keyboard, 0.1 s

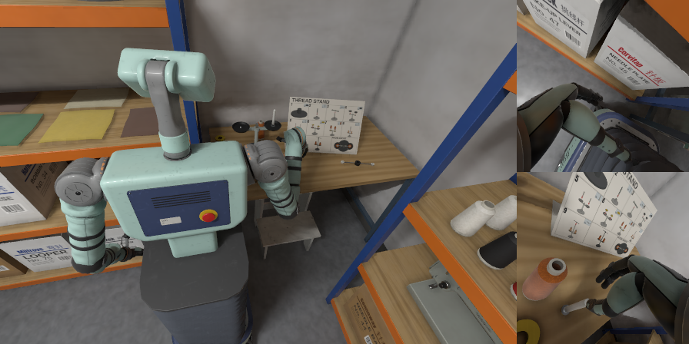R 240 758 876, 0 100 1, 69 -1 72, 29, tips 13 19 104, 20 60 105, 5 60 105. L -471 1151 569, 87 43 25, 50 -81 -32, 81, tips 13 10 103, 18 -89 104, 3 -89 105. Base. Camera 1657, 4 70 71, 100 -6 0

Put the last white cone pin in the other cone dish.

R> d1 f1 s2
